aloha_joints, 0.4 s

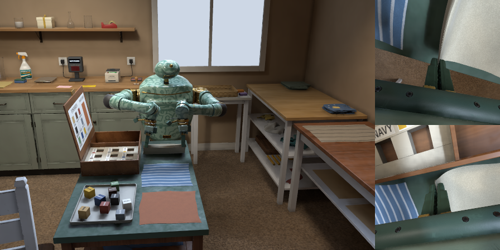R joints 120 24 -98 90 -130 112 -60, 614 -134 72, 17 -19 -97, -98 1 -17, 3. L joints 106 20 -78 86 117 -119 14, 622 80 72, 18 1 -98, -98 0 -18, 3. Torso joints 143. Base. Camera 2429 -72 834, -94 9 -33, 9 100 1
[1.845, 0.355, -1.361, 1.504, 2.040, -2.076, 0.249, 0.03, 2.091, 0.421, -1.718, 1.571, -2.275, 1.953, -1.050, 0.03, 0.143, 0.000, 0.000, 0.000]

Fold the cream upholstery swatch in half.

[1.905, 0.444, -1.405, 1.811, 2.030, -2.065, 0.462, 0.04, 2.147, 0.502, -1.709, 1.875, -2.349, 1.994, -0.847, 0.05, 0.143, 0.000, 0.000, 0.000]
